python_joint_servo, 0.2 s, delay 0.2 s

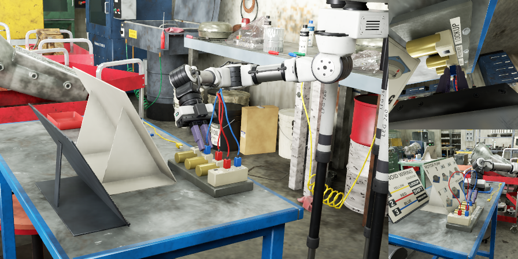R joints 60 77 -84 105 -69 74 125, 713 79 82, -7 64 -76, -99 -12 -1, 15. Torso joints 683. Base. Camera 1314 1380 527, -38 -88 -27, -92 39 3
arm.servo_j([1.043, 1.341, -1.469, 1.835, -1.209, 1.297, 2.175])
arm.gripper.move(0.015)
torso.move(0.683)
base.move(0.000, 0.000, 0.000)

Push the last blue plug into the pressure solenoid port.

arm.servo_j([1.042, 1.341, -1.473, 1.833, -1.211, 1.296, 2.173])
arm.gripper.move(0.030)
